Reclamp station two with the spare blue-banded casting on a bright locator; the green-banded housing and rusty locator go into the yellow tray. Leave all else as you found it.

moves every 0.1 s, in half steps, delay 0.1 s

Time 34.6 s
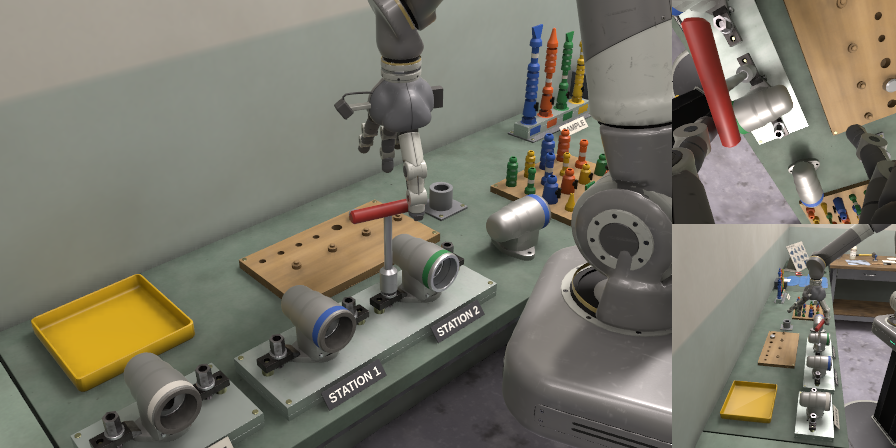C530 R521632513500600500483500599141t500416676i530624657m500581679r470624658e558508443

R454500548501522499500t500501500
R442500517501522501500t500501500
R440500487501522501500
R452498457503522500500
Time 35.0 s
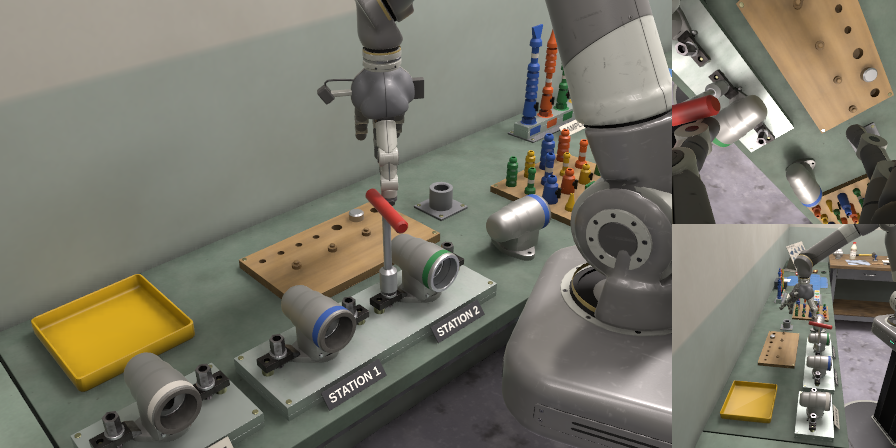C530 R511632521500600500501500600140t500418676i530624657m500581679r470624658e551511447

R470498436500522500500t500500499
R501498424500522500500
R532500423500522500500
R559498435500520500500
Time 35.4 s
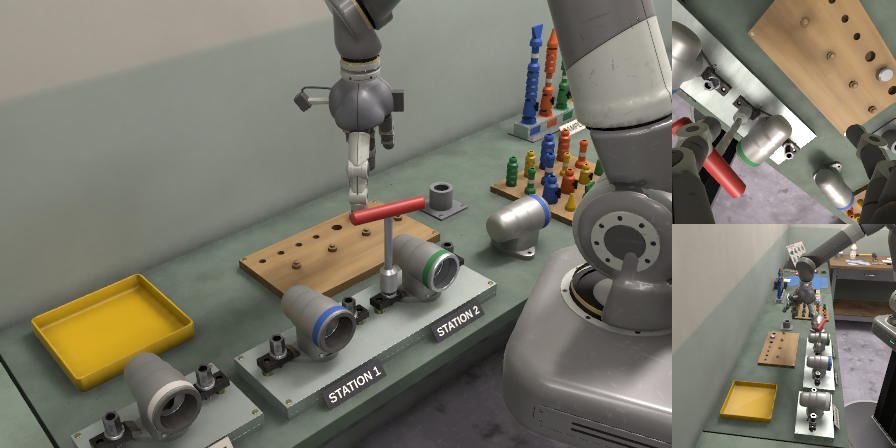C530 R507632507501600501518499598138t500419676i530624657m500581679r470624658e556507438

R578498453499520501500t500498500
R587500481499522501500
R591500509499522499500
R576500536499522499500
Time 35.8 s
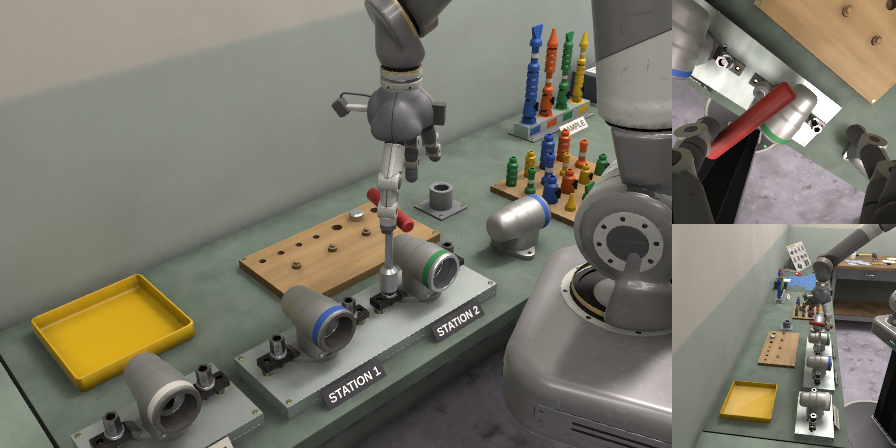C530 R524632499499600501534499594141t500417676i530624657m500581679r470624658e569504432

R555500558499522499500
R527500570499522499500
R499500568500522497500t500501500
R470500552501522499500
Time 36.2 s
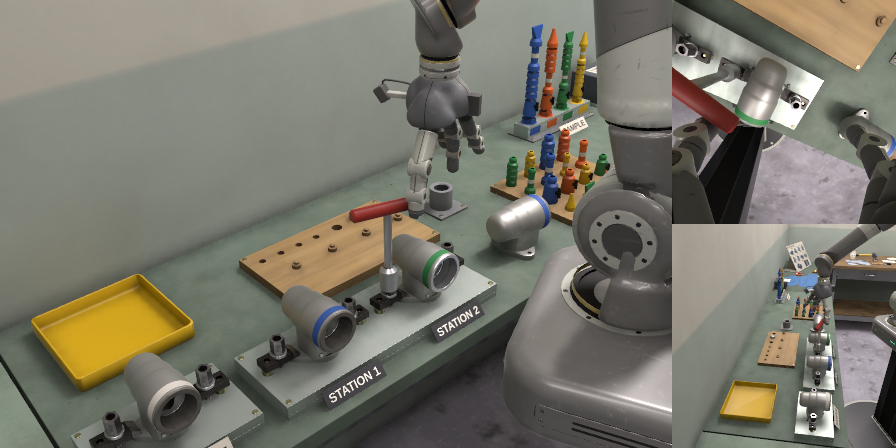C530 R534632512500600500549501587141t500416676i530624657m500581679r470624658e563506438

R448500531501522499500t500501500
R438498501501522499500t500501500
R437498473501522501500
R452498443501522501500
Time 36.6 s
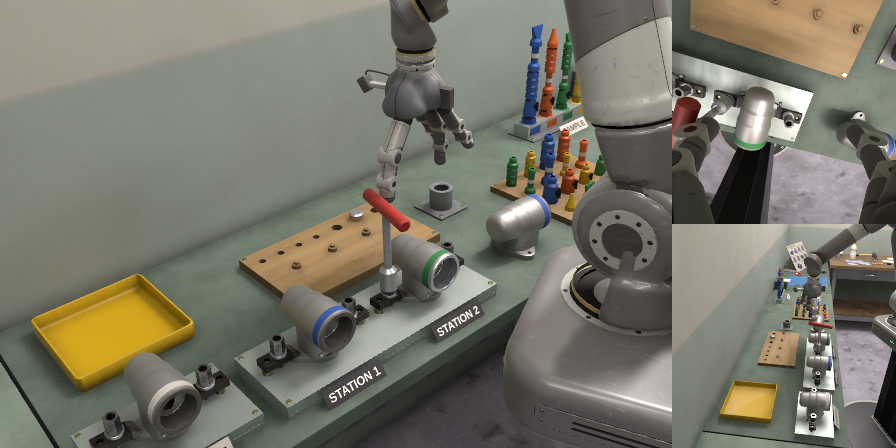C530 R523631516501600500563500577140t500418676i530624657m500581679r470624658e557508441

R473500421501522501500
R502500414500520500500
R531498416500520500500
R558498431499522501500
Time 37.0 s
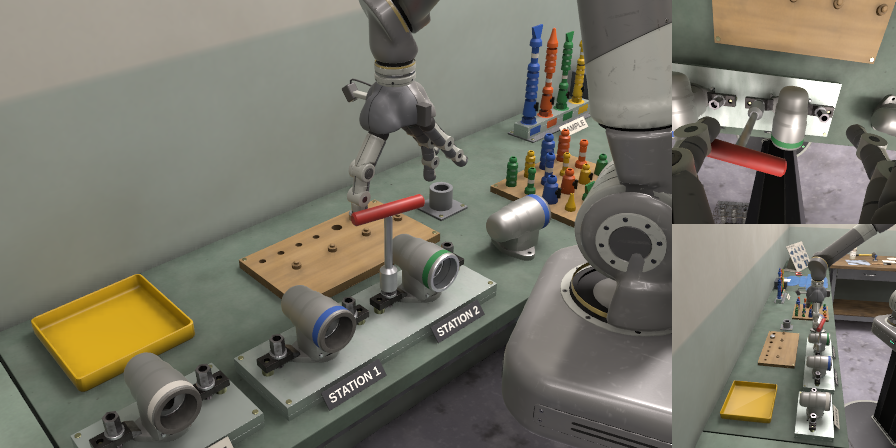C530 R521631497501600501577499564139t500418676i530624657m500581679r470624658e567504431

R577500449499522501500t500499500
R583500477499522499500
R582500507499522499500
R564500534499522499500
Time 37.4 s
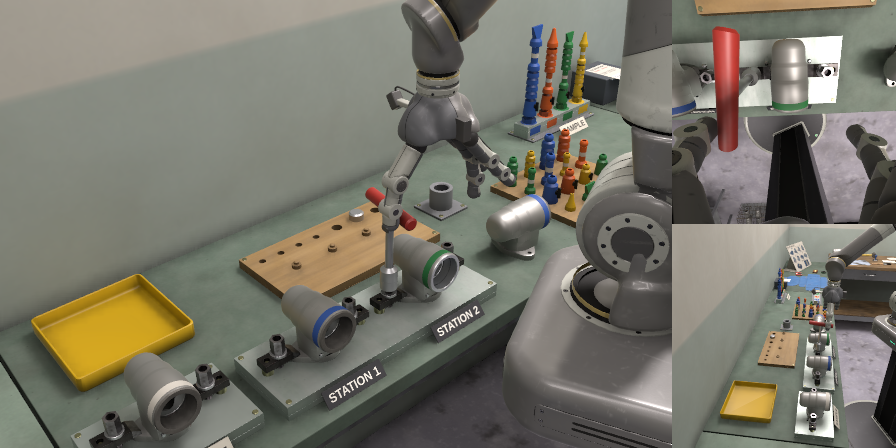C530 R536631491500600501586500552140t500417676i530624657m500581679r470624658e580503424

R545500554499522499500
R513500562499522499500
R483500558500522497500
R457498542501522499500
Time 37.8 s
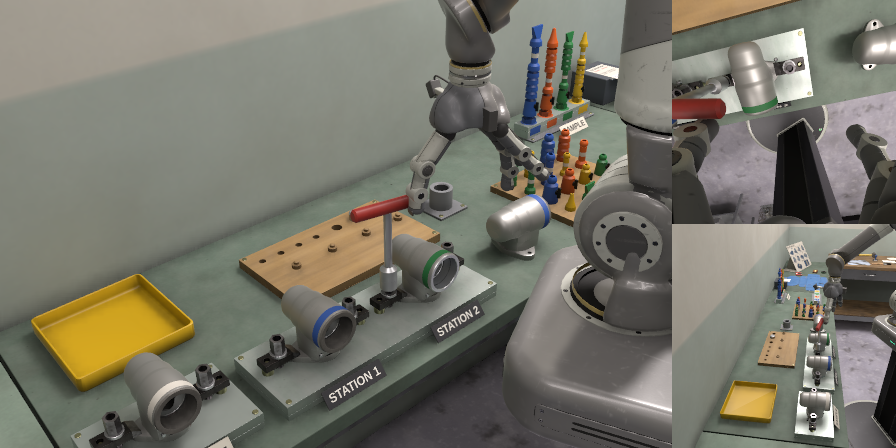C530 R543631502500600499593500536141t500417676i530624657m500581679r470624658e573504430

R438498521501522499500t500501501
R433500495500522500500
R440500473501522501500
R455498460501522501500
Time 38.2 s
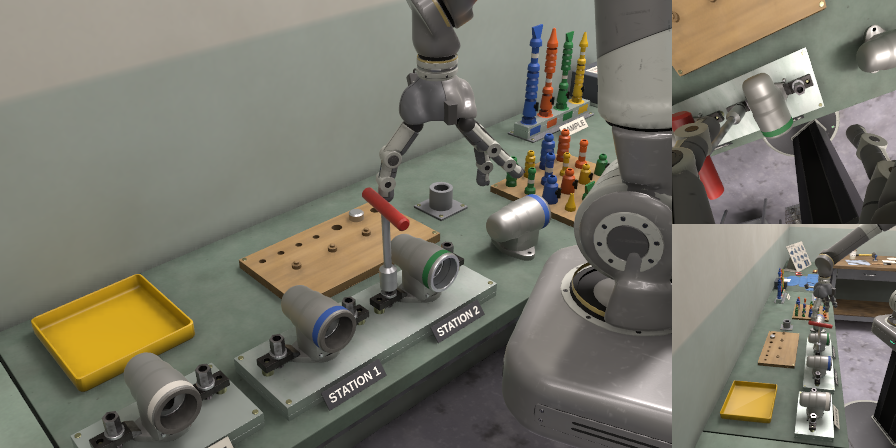C530 R530631504501600499598499520139t500418677i530624657m500581679r470624658e566504433

R471498453501522501500t500499499
R467500465500522500500
R453500483500520500500
R449500487499514501500
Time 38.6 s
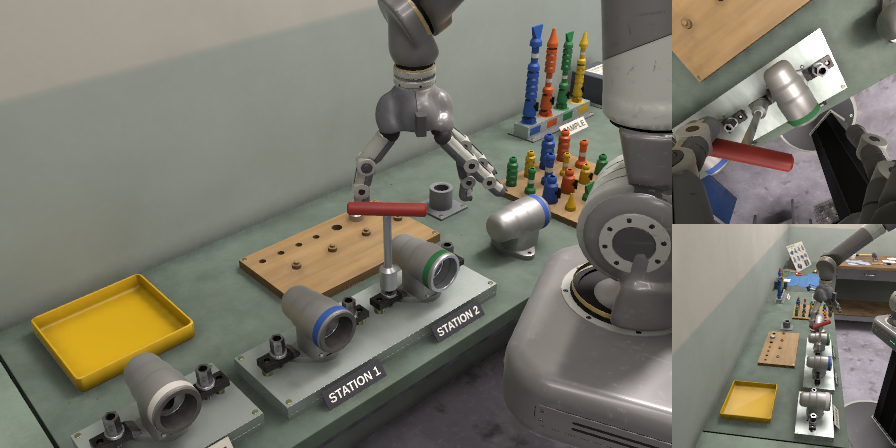C530 R522631496501600500600499503139t500418676i530624657m500581679r470624658e566504431

R457500481
R474500475
R489500471
R499500477500500500500
